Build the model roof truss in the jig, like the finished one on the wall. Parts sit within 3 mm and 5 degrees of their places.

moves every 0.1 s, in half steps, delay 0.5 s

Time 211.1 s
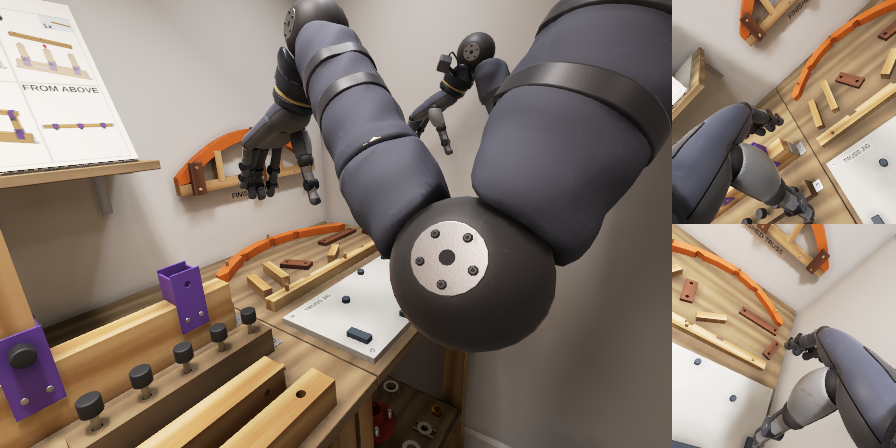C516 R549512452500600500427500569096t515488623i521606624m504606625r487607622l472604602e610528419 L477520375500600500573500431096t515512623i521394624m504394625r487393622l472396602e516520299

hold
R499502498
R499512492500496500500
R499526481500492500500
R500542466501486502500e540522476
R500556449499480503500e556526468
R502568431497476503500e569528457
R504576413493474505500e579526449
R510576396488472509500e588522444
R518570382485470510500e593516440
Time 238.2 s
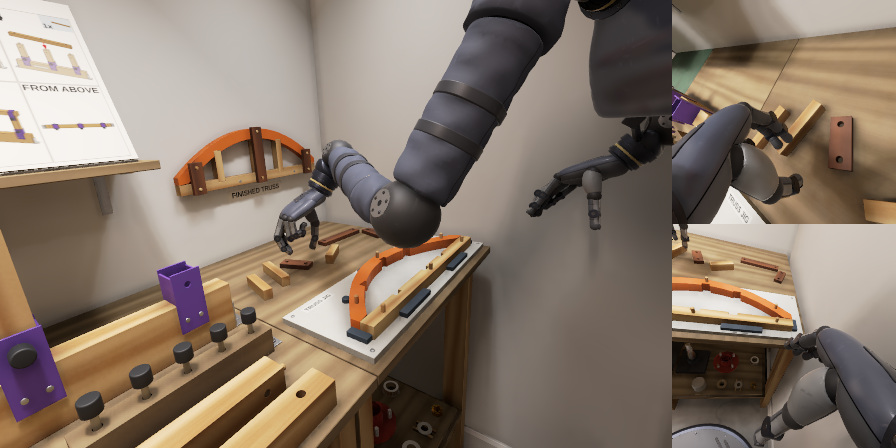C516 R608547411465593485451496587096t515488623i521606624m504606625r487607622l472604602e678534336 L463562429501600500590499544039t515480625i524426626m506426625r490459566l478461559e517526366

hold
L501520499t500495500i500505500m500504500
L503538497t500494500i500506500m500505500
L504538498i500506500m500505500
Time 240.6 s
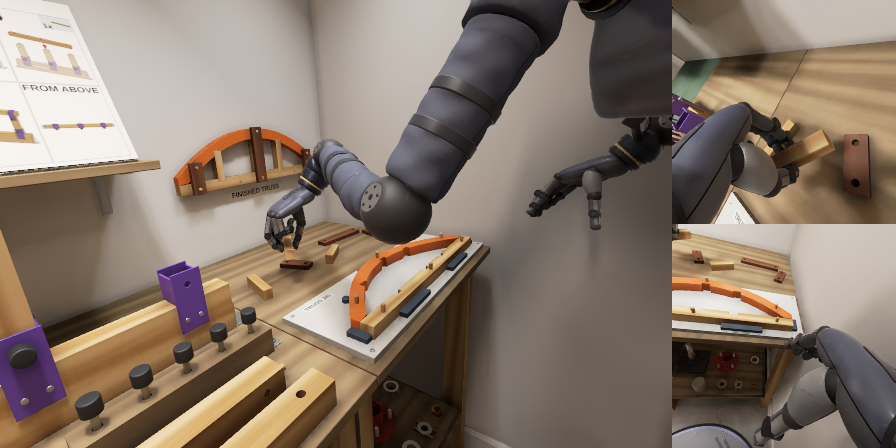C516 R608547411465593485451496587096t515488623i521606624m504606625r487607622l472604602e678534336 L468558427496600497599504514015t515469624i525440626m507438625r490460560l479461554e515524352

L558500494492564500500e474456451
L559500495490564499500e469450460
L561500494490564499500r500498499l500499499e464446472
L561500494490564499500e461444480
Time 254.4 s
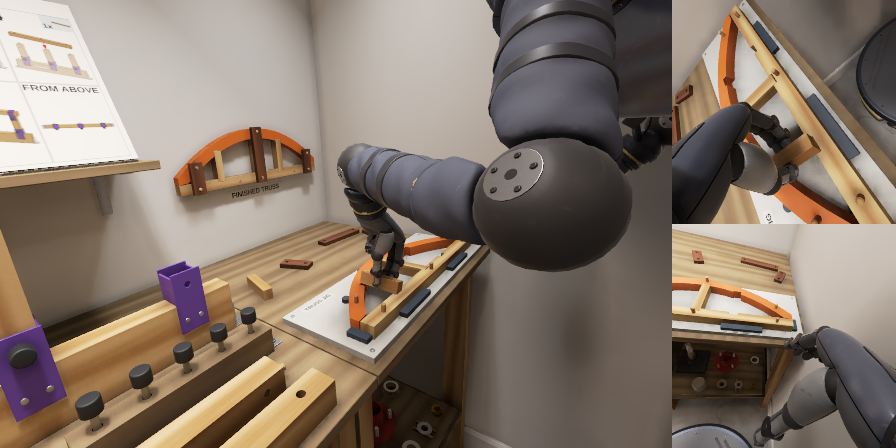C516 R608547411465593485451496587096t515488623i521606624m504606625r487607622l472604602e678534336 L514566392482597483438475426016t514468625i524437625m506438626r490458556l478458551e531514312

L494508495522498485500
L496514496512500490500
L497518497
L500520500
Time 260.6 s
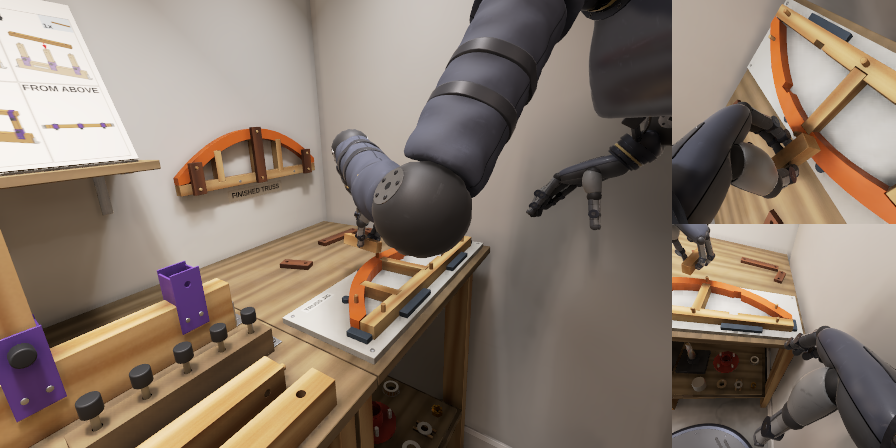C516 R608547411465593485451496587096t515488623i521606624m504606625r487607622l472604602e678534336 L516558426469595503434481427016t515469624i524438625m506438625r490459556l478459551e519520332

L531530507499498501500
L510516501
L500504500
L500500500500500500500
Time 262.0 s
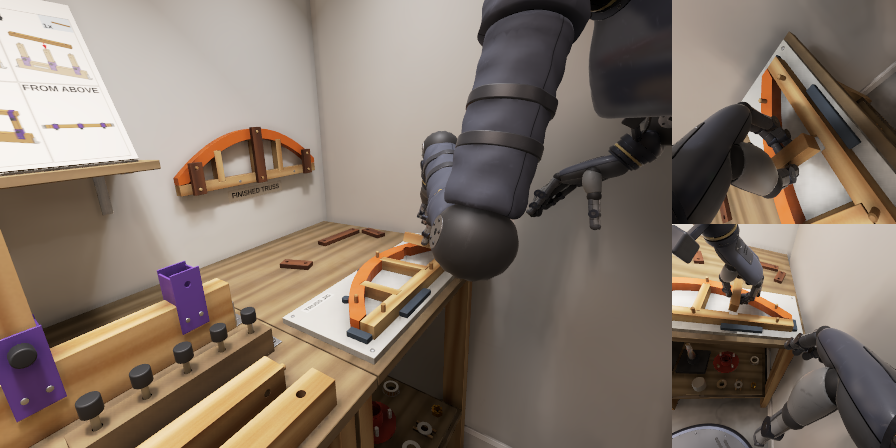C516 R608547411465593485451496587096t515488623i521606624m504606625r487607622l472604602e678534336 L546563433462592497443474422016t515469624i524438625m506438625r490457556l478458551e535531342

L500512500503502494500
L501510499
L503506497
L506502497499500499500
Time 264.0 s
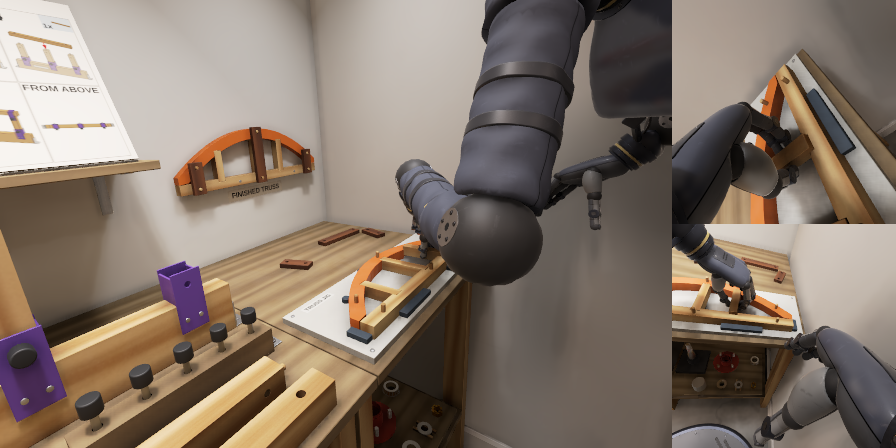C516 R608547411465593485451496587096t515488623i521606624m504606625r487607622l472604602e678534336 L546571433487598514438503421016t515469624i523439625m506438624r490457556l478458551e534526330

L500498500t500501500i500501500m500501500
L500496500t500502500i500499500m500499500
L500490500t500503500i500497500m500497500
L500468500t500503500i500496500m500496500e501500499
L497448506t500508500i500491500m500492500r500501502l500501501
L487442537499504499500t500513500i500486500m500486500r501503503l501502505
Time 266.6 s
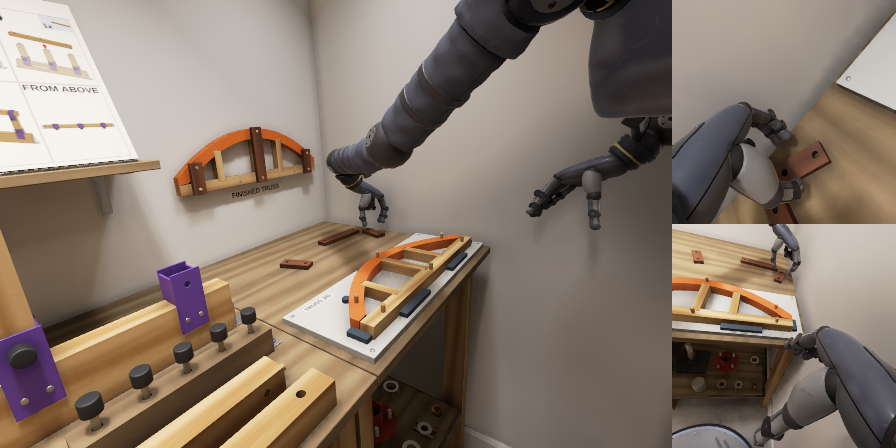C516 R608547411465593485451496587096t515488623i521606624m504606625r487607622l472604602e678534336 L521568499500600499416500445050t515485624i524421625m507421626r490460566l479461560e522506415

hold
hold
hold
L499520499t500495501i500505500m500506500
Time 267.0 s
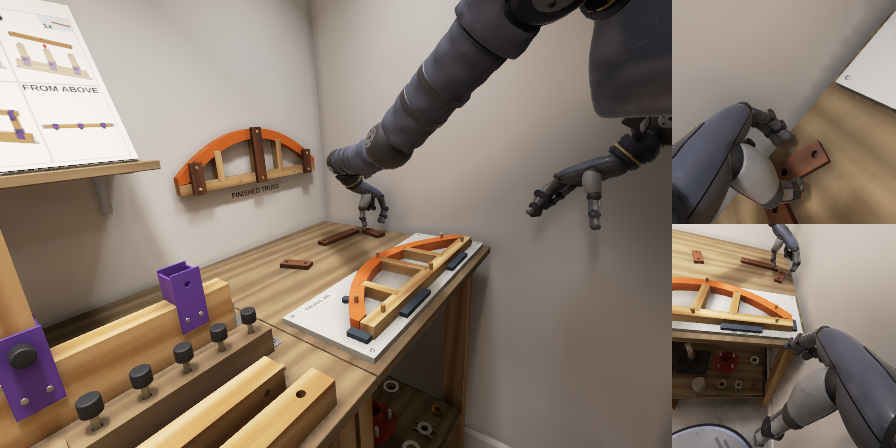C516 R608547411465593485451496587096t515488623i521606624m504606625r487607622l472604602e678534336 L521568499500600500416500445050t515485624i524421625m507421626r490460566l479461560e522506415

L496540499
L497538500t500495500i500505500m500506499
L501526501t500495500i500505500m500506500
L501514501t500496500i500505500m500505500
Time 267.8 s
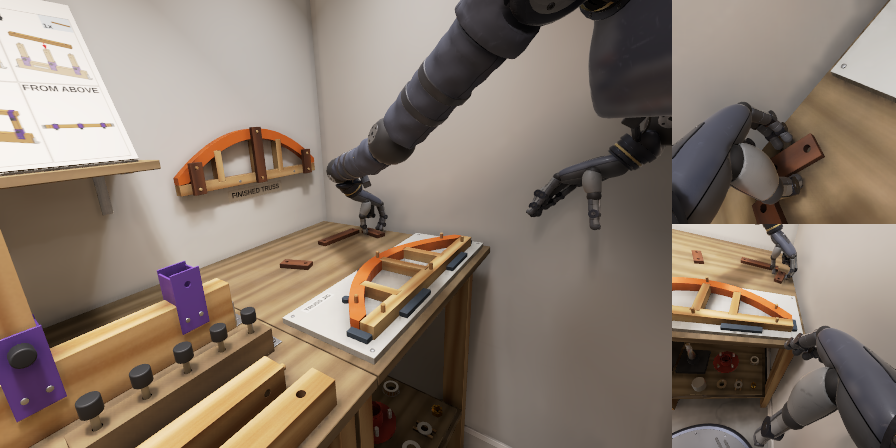C516 R608547411465593485451496587096t515488623i521606624m504606625r487607622l472604602e678534336 L520576499500600500416500445036t515479624i524428625m507429625r490460566l479461560e524504419

L500502497t500496499i500501500m500502499
Lt501491498i499502499m500504498r500500499l500500498
Lt501486498i499503499m499506499r500500497l501500497
L500496500t501487497i499505498m499506498
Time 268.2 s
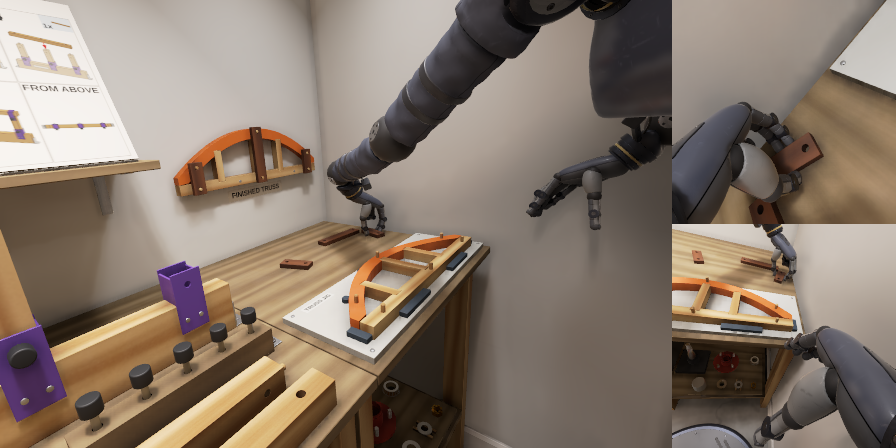C516 R608547411465593485451496587096t515488623i521606624m504606625r487607622l472604602e678534336 L520576499500600500416500445030t515477625i524432626m507433626r490460566l479461560e525503420

L500474500r500500497l501499497
L501450499m500507498r500500497
L514436488500496500500l500500498
L529432475497494500500t501488498r500500497l500500498
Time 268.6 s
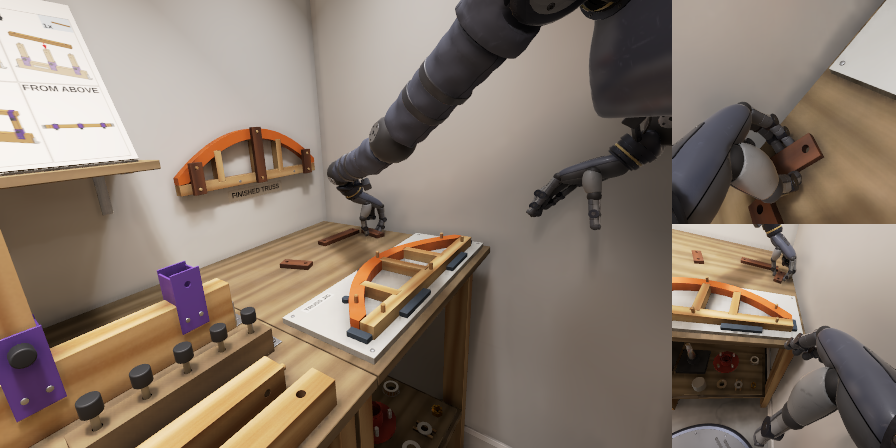C516 R608547411465593485451496587096t515488623i521606624m504606625r487607622l472604602e678534336 L520576499500600500416500445028t515476624i524433625m506433625r490460564l479461558e525504419

L547446456494492503500
L569474435492488506500m500506498r500499497l500499498
L584494419490484507500
L590498415490482507500r500499498l500499498
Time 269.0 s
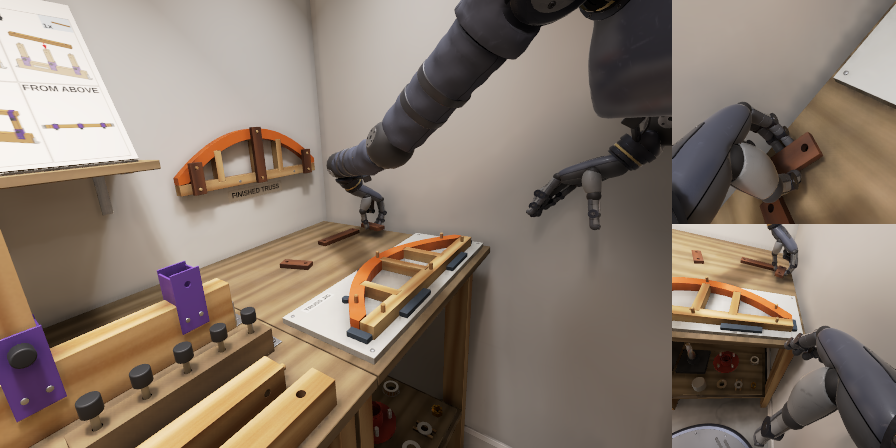C516 R608547411465593485451496587096t515488623i521606624m504606625r487607622l472604602e678534336 L522565497499600499417499444028t515476624i523433625m506434625r490460561l479460555e522508413

L593498415492482509500
L593500415492484509500r499499498l500499498e527540435
L590500415490484507500e535534442
L588498418490484507500e535528448
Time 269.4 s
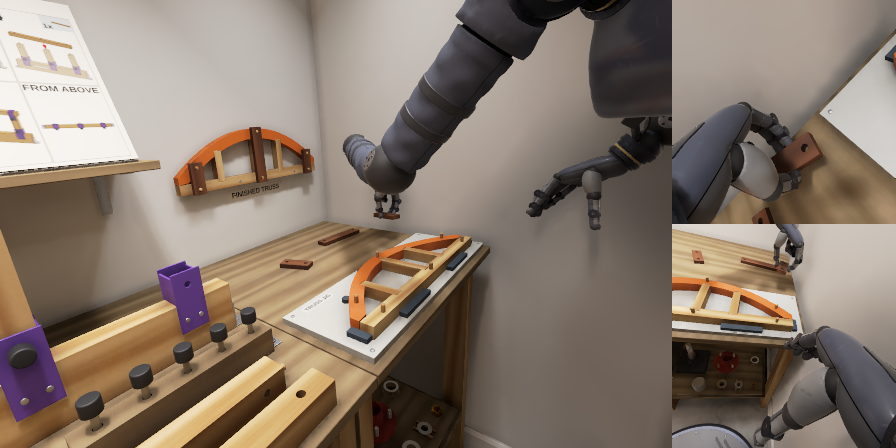C516 R608547411465593485451496587096t515488623i521606624m504606625r487607622l472604602e678534336 L535559484495600494423492437028t515476624i523433625m506434626r490459558l479459553e520519397

L575502431493486507500
L555512450495490506500
L533514471497494503500
hold
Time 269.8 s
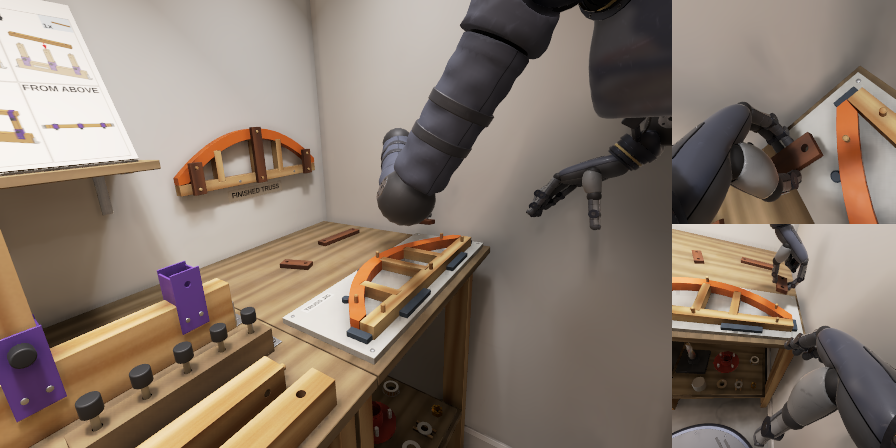C516 R608547411465593485451496587096t515488623i521606624m504606625r487607622l472604602e678534336 L555559464489599487433483428028t515476625i523433625m507434626r490458556l478458551e526528381

L501502499
hold
hold
L499508501500504500500
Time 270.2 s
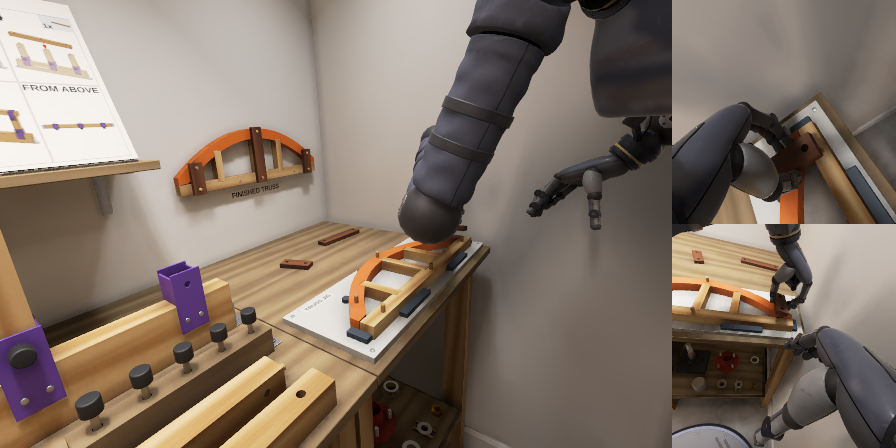C516 R608547411465593485451496587096t515488623i521606624m504606625r487607622l472604602e678534336 L568561452486597482440478423028t515476625i523433625m507434626r490458556l478458551e532532374

L497516500501508501500
L496514496
L494506492501502499500
L494500492512502490500
L493500493523500481500
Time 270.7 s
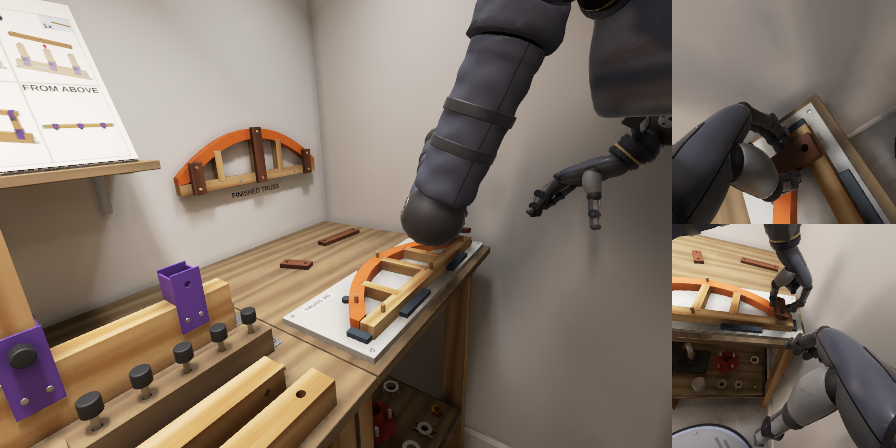C516 R608547411465593485451496587096t515488623i521606624m504606625r487607622l472604602e678534336 L568562452486597482439478424028t515476625i523433625m507434626r490458556l478458551e531532373

L494504495523500481500t499488497r500499500
L496508496518500487500
L499514499510500493500
L501518501
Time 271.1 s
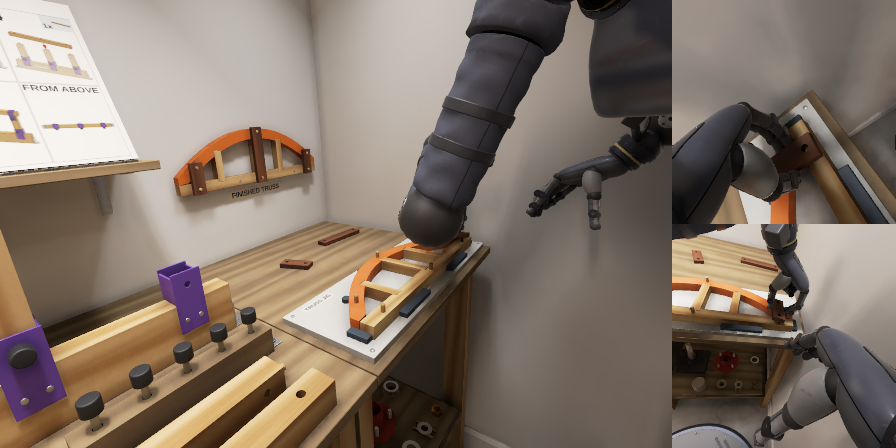C516 R608547411465593485451496587096t515488623i521606624m504606625r487607622l472604602e678534336 L567564451488599487436483425028t515476625i523433625m507433626r490458556l478458551e530531369

hold
L501504499
hold
hold
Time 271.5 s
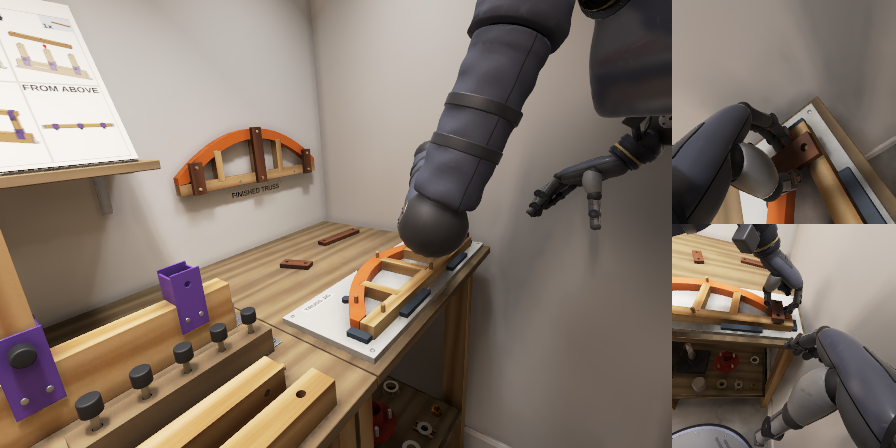C516 R608547411465593485451496587096t515488623i521606624m504606625r487607622l472604602e679534336 L566565451499600500435500424028t515475624i523433625m507433626r490457556l478458551e528531359

L500502500t500494499i500502500m500503499
L500500500t501500500i500501500m500501500
L501498499t500502500i500499500m500499500
L500492500t500503500i500497500m500497500
L497472500500498500500t500503500i500496500m500496500
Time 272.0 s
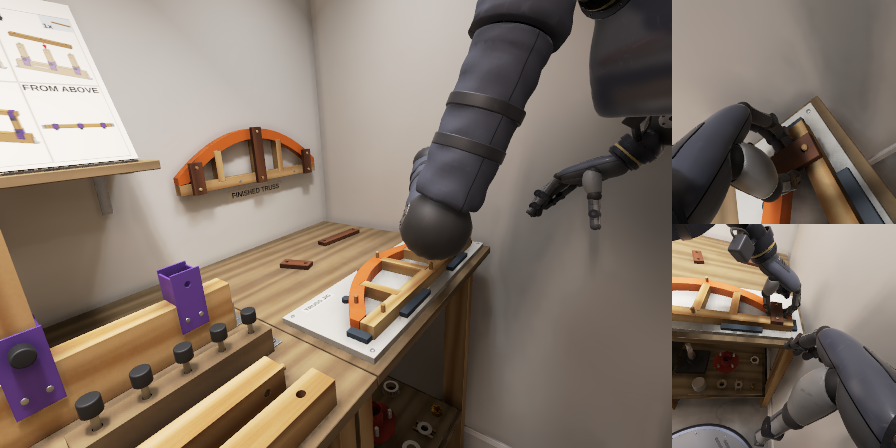C516 R608547411465593485451496587096t515488623i521606624m504606625r487607622l472604602e679533336 L567567451499600501435500424029t514476624i524433625m507433625r490457556l478458551e529531359

L489452506500492500500t500507500i500492500m500490500r500501502l500501501
L458456527500474500500t500507500i500491500m500490500r500503503l501503503e503502517
L424470549500456500500r500502506l500501504e511506521
L406488560499444499500t501502500r500501504l500501503
L398502566500438500500r500500503l501501506
L398508566500438500500r500500502
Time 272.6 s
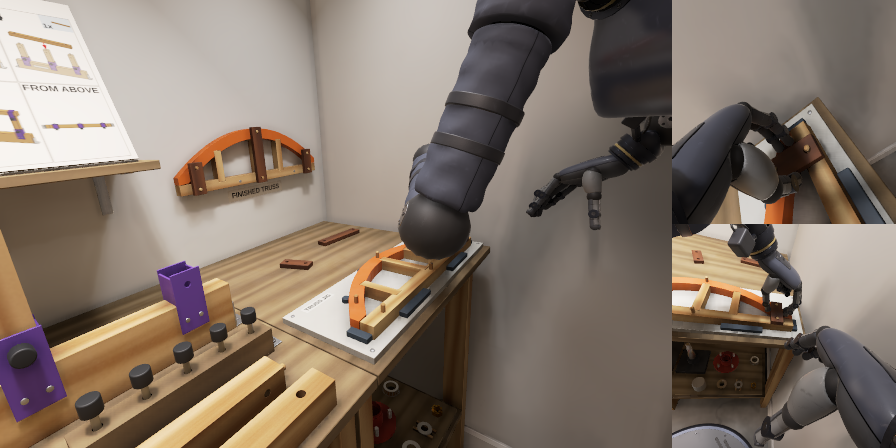C516 R608547411465593485451496587096t515488623i521606624m504606625r487607622l472604602e678534336 L565561452499600501437500422038t514481624i524428625m507428626r490458556l478458551e528531360

L398506566500438500500r500500502
L396506567501436501500r500500502
L396508567501436501500r500500502
L398508566499438501500r500500502
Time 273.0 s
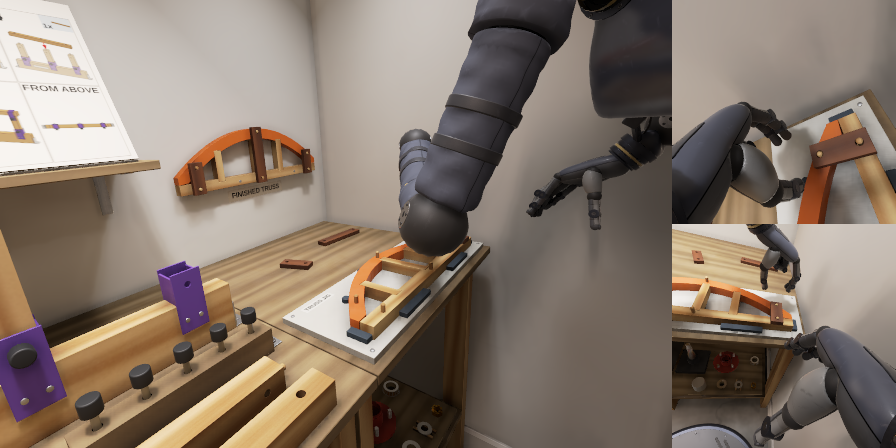C516 R608547411465593485451496587096t515488623i521606624m504606625r487607622l472604602e678534336 L549557462500600500467500406050t515486624i524421625m507421626r490460561l478460555e530532366

L398508566499438501500r500500502
L403518563501440501500
L413530558501446501500
L434534542500460503500
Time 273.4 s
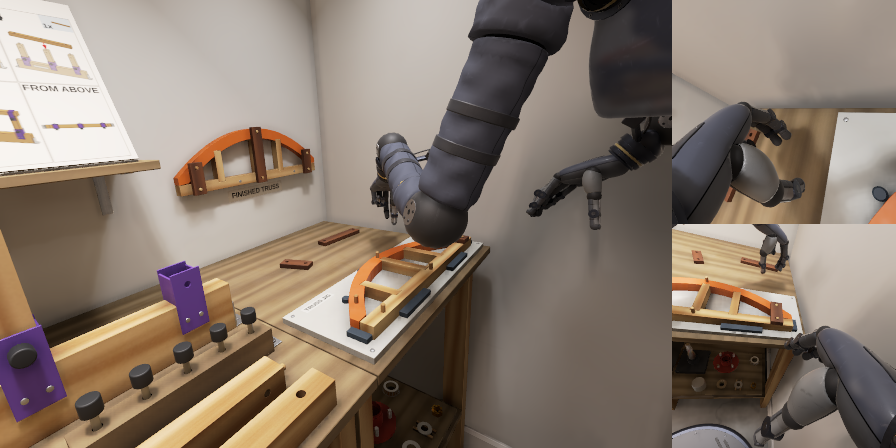C516 R608547411465593485451496587096t515488623i521606624m504606625r487607622l472604602e678534336 L523559479500600500521500402050t515486624i524421625m507421626r490460564l479461559e534532378

L457532528500474503500
L479520513500486503500
L494506503
hold
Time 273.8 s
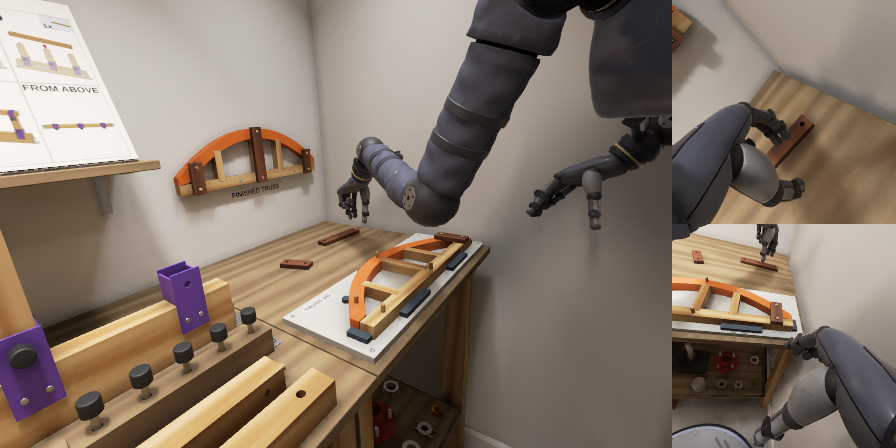C516 R608547411465593485451496587096t515488623i521606624m504606625r487607622l472604602e678534336 L501563492501600500561499421050t515486624i524421625m507420626r490460566l479461559e537527396

hold
L493520493t500495500i500505500m500505500
L485538486
L488538489t500495500i500505500m500505500
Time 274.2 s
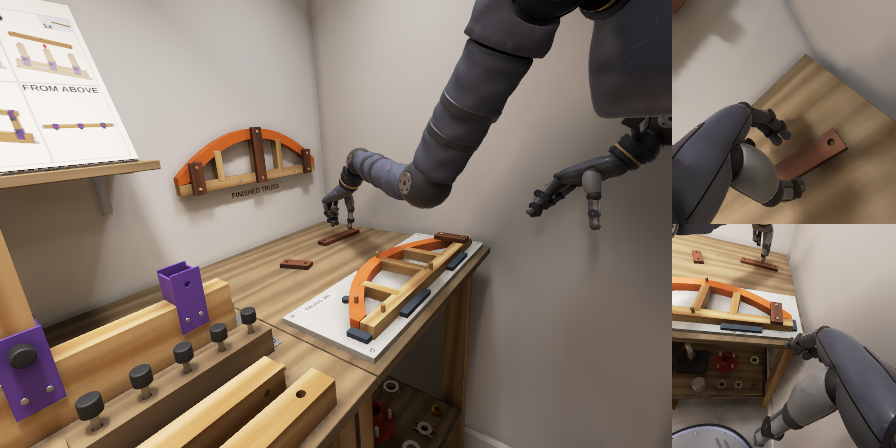C516 R608547411465593485451496587096t515488623i521606624m504606625r487607622l472604602e678534336 L496568496500600499571499429050t515486624i524421625m507420626r490460566l479461559e537524402

L497526494t500496500i500504500m500505500
L501512499t500496500i500504500m500505500
Lt500496500i500504500m500505500
L500500500t500496500i500504500m500506500
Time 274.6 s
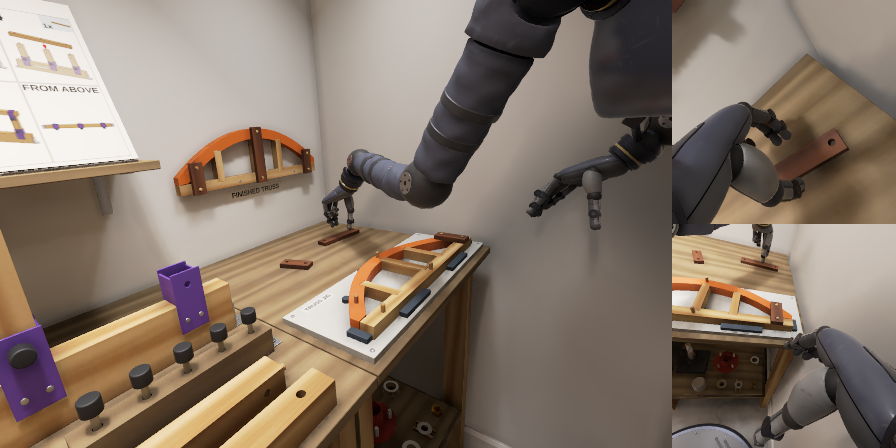C516 R608547411465593485451496587096t515488623i521606624m504606625r487607622l472604602e678534336 L494572495500600499570500429043t515482625i524425625m507424626r490460566l479461559e536524401

L500500500t500495500i500504500m500506500
Lt500498500i500504500m500503500
Li500499500
L500496500t500494499i500501500m500503499r500500499
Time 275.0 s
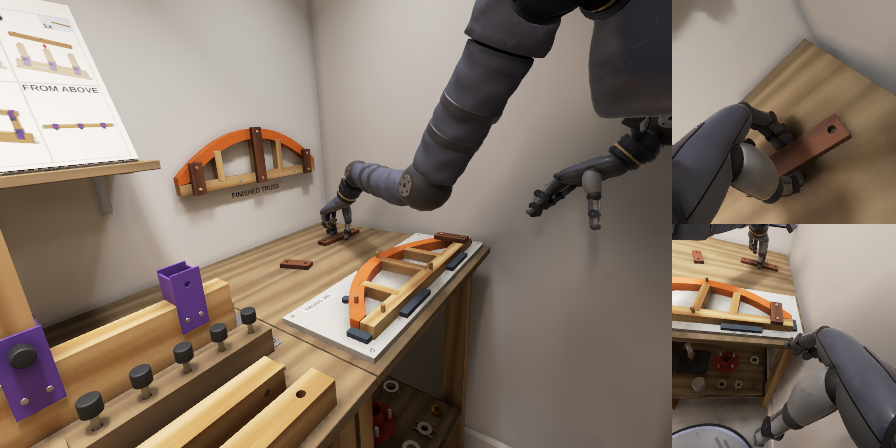C516 R608547411465593485451496587096t515488623i521606624m504606625r487607622l472604602e678534336 L494576494500600499570500429033t515478625i524430625m507430626r490460566l479461559e536524400

L500474500t500489497i500503499m500505498r500500497l500499498
L501446496500502500500t501487497i499505499m499507497l501500497
L513428474499514501500r500500497l501500497
L528426447496530502500t501488497i499506498m499508497r500500497l501500497
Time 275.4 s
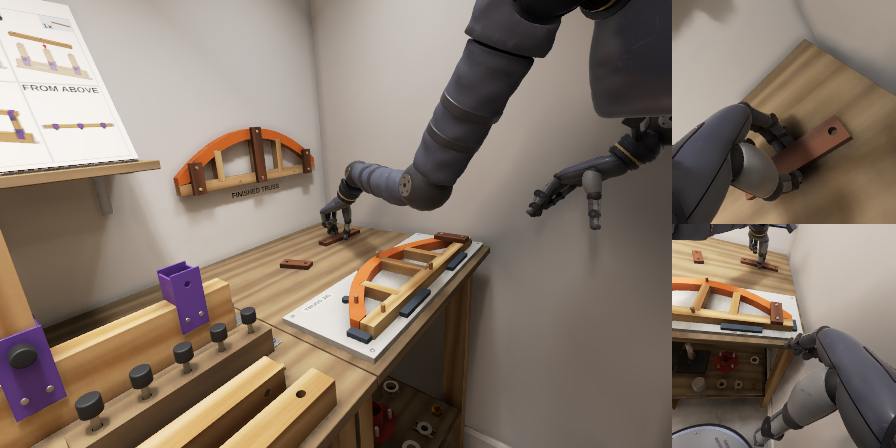C516 R608547411465593485451496587096t515488623i521606624m504606625r487607622l472604602e678534336 L494576494500600499570500429030t515477625i524432625m507433626r490460566l479461559e536524400

L541452418493548502500i500506499r500500497
L552482398492560503500t500488497m500507498r500500497l500500498
L557498389489564503500r500499497l500500498
L557502389487566502500
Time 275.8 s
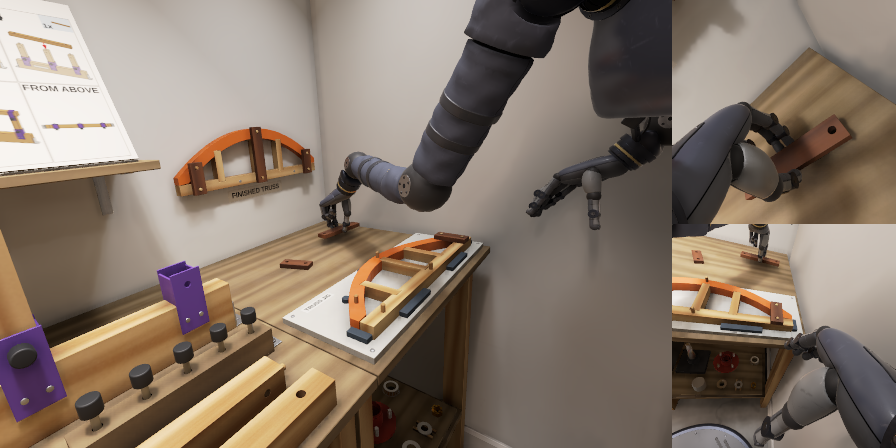C516 R608547411465593485451496587096t515488623i521606624m504606625r487607622l472604602e678534336 L495565492499600499567500426028t516475624i523432625m506433626r490460563l479461557e535526397

L557502389487566499500r500499498l500499498
L557502389487566499500
L557502386486566498500
L556500388484564496500r500499498l500499499
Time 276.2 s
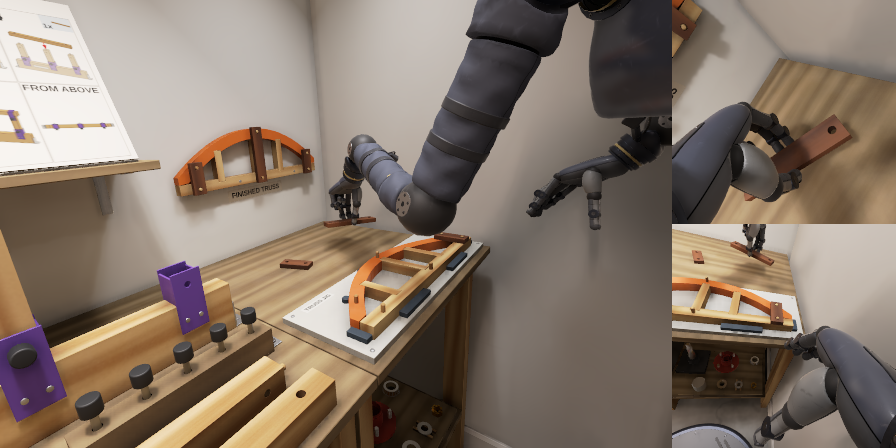C516 R608547411465593485451496587096t515488623i521606624m504606625r487607622l472604602e678534336 L507559468494600493526495403028t515475624i524433625m506433626r490460559l479461554e530531375

L556500391484562496500
L553502396484560496500e474466434
L541510418486546495500r499498499l500499499
L528516447490530496500
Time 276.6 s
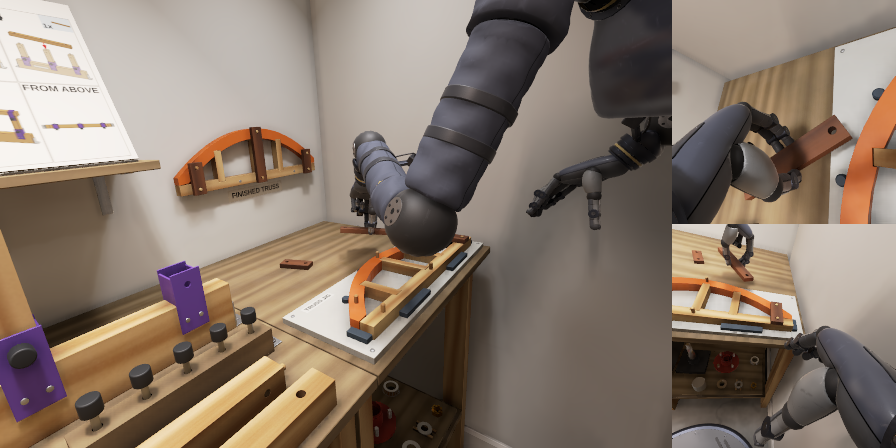C516 R608547411465593485451496587096t515488623i521606624m504606625r487607622l472604602e678534336 L519559443489599488476486404028t515475624i524433625m506433626r490459558l479460552e521527352

L513514474494516497500
hold
hold
hold
